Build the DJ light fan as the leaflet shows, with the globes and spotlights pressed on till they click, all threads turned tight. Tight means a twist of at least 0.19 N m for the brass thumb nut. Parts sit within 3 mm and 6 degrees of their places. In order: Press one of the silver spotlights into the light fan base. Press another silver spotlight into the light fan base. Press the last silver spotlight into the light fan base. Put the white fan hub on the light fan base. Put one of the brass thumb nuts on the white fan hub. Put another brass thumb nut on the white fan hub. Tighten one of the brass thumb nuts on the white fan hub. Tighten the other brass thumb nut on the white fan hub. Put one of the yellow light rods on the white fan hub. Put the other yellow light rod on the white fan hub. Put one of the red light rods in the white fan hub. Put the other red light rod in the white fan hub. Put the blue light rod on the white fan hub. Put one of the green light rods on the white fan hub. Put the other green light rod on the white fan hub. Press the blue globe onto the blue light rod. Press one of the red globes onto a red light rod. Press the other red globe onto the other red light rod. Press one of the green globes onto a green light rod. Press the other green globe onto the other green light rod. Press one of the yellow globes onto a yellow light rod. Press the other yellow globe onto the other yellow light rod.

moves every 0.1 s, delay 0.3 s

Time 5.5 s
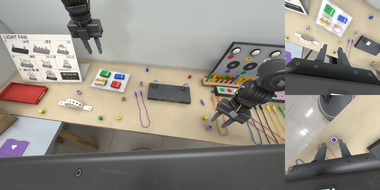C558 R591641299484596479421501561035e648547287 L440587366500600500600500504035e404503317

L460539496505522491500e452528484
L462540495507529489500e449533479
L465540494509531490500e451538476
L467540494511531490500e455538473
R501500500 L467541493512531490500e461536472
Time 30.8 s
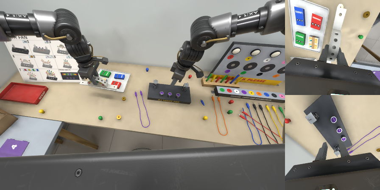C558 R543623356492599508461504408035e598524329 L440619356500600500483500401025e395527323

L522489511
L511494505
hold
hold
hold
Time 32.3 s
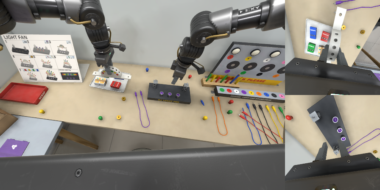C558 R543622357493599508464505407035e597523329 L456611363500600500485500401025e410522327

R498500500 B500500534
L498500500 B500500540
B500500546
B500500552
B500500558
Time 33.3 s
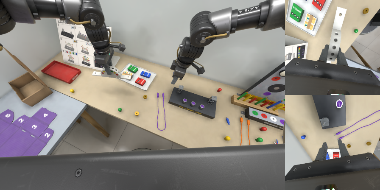C558 R543622357493599508464505407035e597523329 L455611363500600500485500401025e410522327

B500500582
L499500499 B500500583
B500500585
B500500586
B500500584
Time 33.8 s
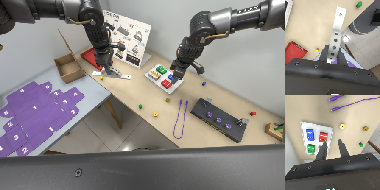C558 R542622357493599508464505407035e597523329 L455611363500600500485500401025e410522327

B500500584
B500500583
B500500580
B500500577
B500500574
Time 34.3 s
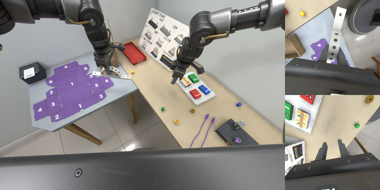C558 R542622357493599508464505407035e596523329 L455611363500600500485500401025e410522327

B500500570
B500500564
B500500559
B500500555
L501499500 B500500549
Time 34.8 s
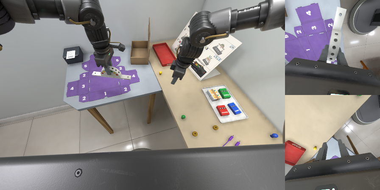C558 R543622357493599508464505407035e597523330 L455611363500600500485500401025e410522327

R501499500 L501499500 B500500542
B500500535
R502500499 B500500527
B500500520
L502499500 B500500513
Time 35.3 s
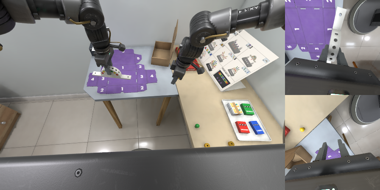C558 R543622357493599508464505407035e597523329 L456611363500600500485500401025e410522327

hold
L501500500 B495500501
B484500499
R501499498 B471500499
B460500499
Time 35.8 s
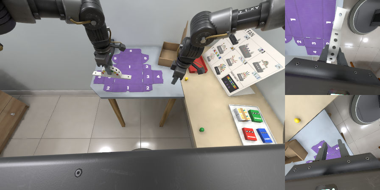C558 R543622357493599508464505407035e597523329 L456611363500600500485500401025e410522327

B452500499
B443500499
B437500499
B435500499
B435500499
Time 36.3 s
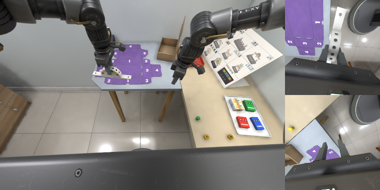C558 R543622357493599508464505407035e597523329 L456611363500600500485500401025e410522327

B437500499
B440500499
B447500500
B456500500
B467500500
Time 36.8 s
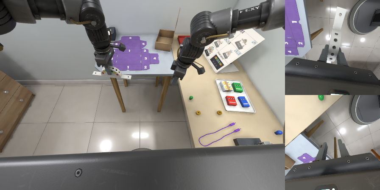C557 R543622357493599508464505407035e597523330 L456611363500600500485500401025e410522328

B479500499
B490500499
B498500491
B501500476
L502500501 B501500458
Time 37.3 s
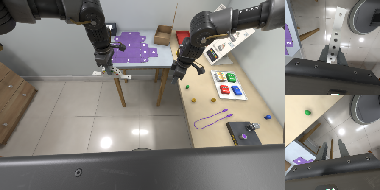C557 R543622357493599508464505407035e597523330 L456611363500600500485500401025e410522328

R503500499 B500500445
R504499498 B500500437
L502498499 B500500437
B500500445
B500500459
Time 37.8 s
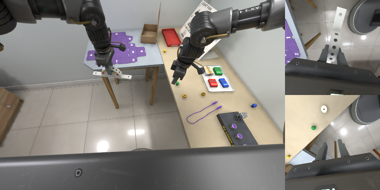C558 R543622357493599508464505407035e597523329 L456611363500600500485500401025e410522327

B500500475
L497500499
R497500500 L497500499
hold
R499500500
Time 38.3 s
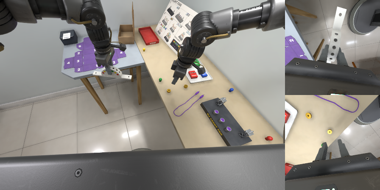C558 R543622357492599508464505407035e597523329 L456611363500600500485500401025e410522327

hold
hold
R500495501500498500500
R500492503500496499500
R500503506499493498500
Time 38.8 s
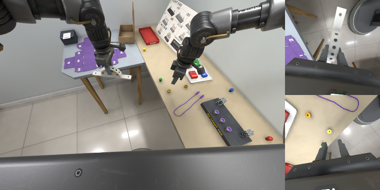C558 R543622357493599508464505407035e597523329 L456611363500600500485500401025e410522327

R501520509499489498500
R502537511498485497500
R503548512498481496500
R502553507498479496500e484540512
R501551502498479497500e487540509
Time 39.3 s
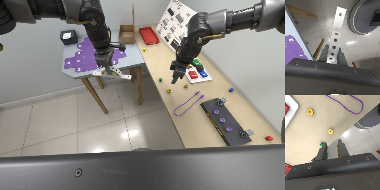C558 R543629361495600505480504402035e593527332 L456611363500600500485500401025e410522328

R501538499499484498500e490529505
R500525499499489499500e494521503
R500512500
R500504500
hold
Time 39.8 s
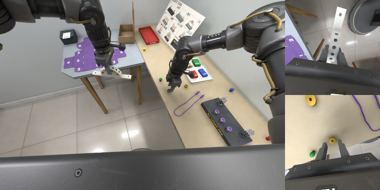C558 R544651362499600500512500401035e586543336 L456611363500600500485500401025e410521327

hold
hold
R499506500500500499500
R498513501
R498513501500500499500
R499508500500500499465
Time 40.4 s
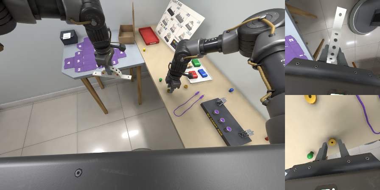C558 R544653362499600500513500401035e586546336 L456611363500600500485500401025e410522327

R500504500
R500502499
hold
hold
hold
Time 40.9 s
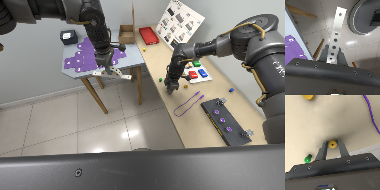C558 R544658363501600500513500401026e583549337 L456611363500600500485500401025e410522327

R500499500
R500491500500499501500
R500481500500497501500
R499468500500492500500
R496458500500488500500
R490452500500485500500
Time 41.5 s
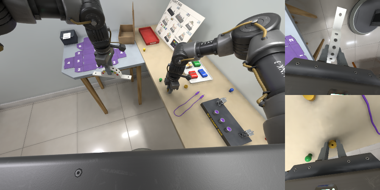C558 R543654362500600500515500401025e585546337 L456612363500600500485500401025e410522327

R484451501500484500500
R475455502500483499500
R466461503500483500500
R459469503500484500500
R454476504500484500500
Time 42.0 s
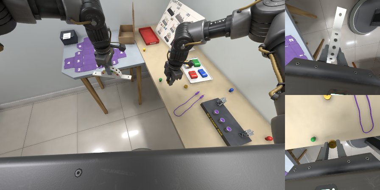C558 R536630363500600501541501409025e581529335 L456611363500600500485500401025e410522327

R451484504500483500500
R449491505500484500500
R450498504500485500500
R454503504500485500500
R465505503500488501500
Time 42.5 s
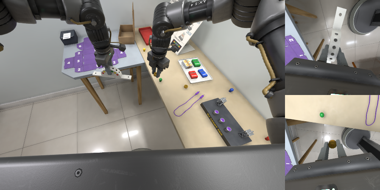C558 R512619365500600500566500425025e560522336 L456611363500600500485500401025e410522327

R477505502500492501500
R489503501
hold
hold
hold
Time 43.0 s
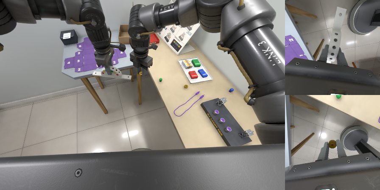C558 R496621367500600500579500438025e543525334 L456611363500600500485500401025e411522327

hold
B500500495
B500500488
B500500478
B500500469
R502499500 L502499500 B500500460
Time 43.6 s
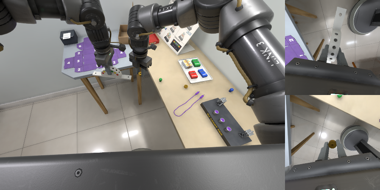C558 R496621367500600500579500438025e544525334 L456611363500600500485500401025e411522328

L502499500 B500500452
B500500445
R501500499 B500500439
L501500500 B500500432
R502500500 B500500428
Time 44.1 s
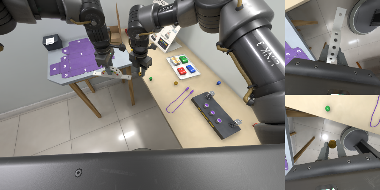C558 R496621367500600500579500438025e546525333 L456611363500600500485500401025e413522329

B500500423
B500500420
B500500419
L501499499 B500500418
B500500416
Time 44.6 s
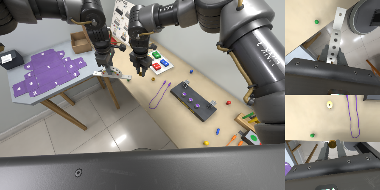C558 R497621367499600500579500438025e547525333 L456612363500600500485500401025e414522330

R500499499 B500500417
B500500420
B500500423
B500500427
B500500431
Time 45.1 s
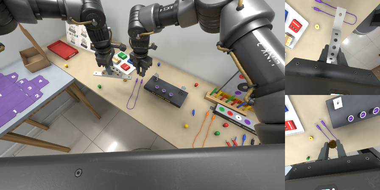C558 R496621367499600500579500438025e547525333 L456612363500600500485500401025e414522330

B500500437
L499499500 B500500444
B500500451
B500500458
R498499499 L499499499 B500500466
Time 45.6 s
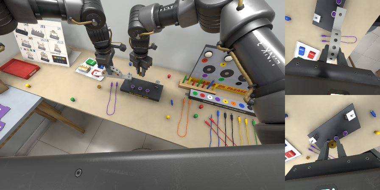C558 R496621367499600500579500438025e546525333 L456612363500600500485500401025e413522329

L499499499 B500500475
B500500484
R498500500 L498500499
hold
hold
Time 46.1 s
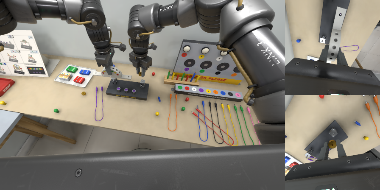C558 R496621367499600500579500438025e544525334 L456611363500600500485500401025e411522328

hold
hold
hold
R507497500
R516495500 L500500500
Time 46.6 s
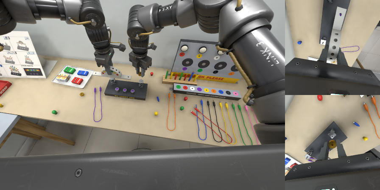C558 R496621367500600500579500438025e543525334 L456611363500600500485500401025e411522327

R529496501 L504501502
R541499502 L511503504
R547502503 L520508508
R546503502 L526514512
R536503502 L530516514
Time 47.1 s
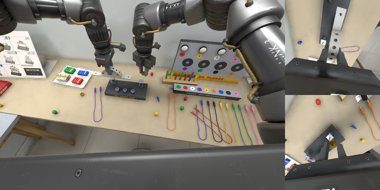C558 R505620367499600500579500438025e555522335 L457612364500600500485500401025e413523328

R523502501 L530514514
R511501500 L523511511
L514508507
L506505503
hold
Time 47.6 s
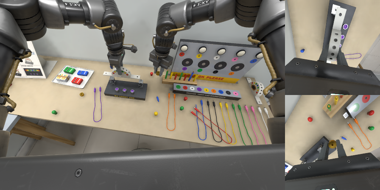C558 R523621368499600500579500438025e568521335 L471619370500600499485499401025e429529332

hold
hold
hold
hold
hold
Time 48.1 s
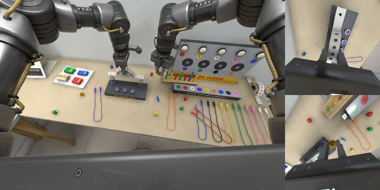C558 R523621368499600500579500438025e568521335 L473621372500600500485500401025e431531332

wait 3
L499499499
hold
L500499500
hold
hold
L500501500
L499503500
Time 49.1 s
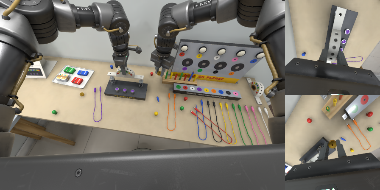C558 R523621368499600500579500438025e568522335 L473621372500600500485500401025e431531332

L499505500500499501500
L499505500
L500505500
L500505500
L500506499
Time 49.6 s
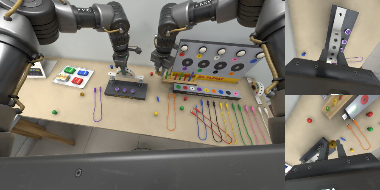C558 R523621368499600500579500438025e568522335 L473622372499600500485500401025e431532333

L500506499
L500505500
L500505500
L500505500
L500505500
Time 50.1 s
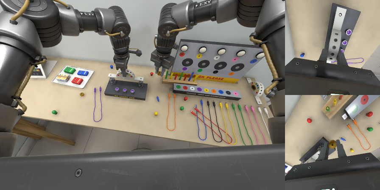C558 R523621368499600500579500438025e568522335 L473625372499600500485500401025e432534333

L500505500
L500506499
L500506499
L500505500
L499504500500500500500
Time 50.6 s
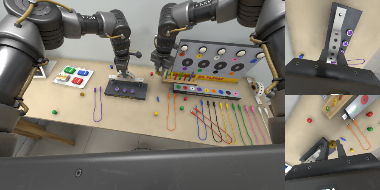C558 R523621368499600500579500438025e568522335 L473628372499600500486500401025e432536333

L499505500
hold
L500500500
hold
hold
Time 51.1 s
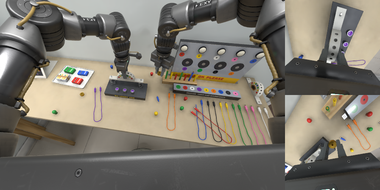C557 R523621368499600500579500438025e568522336 L473630372500600500485500401025e431537334

hold
hold
hold
L500500500500500500515
hold
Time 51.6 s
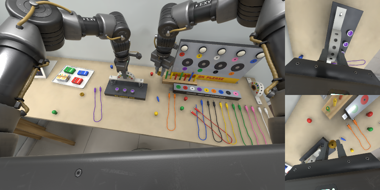C558 R523621368499600500579500438025e568521335 L473629372500600500485500401025e431537333

L500499500
L500498500
L500490500
L500480499
L500465499
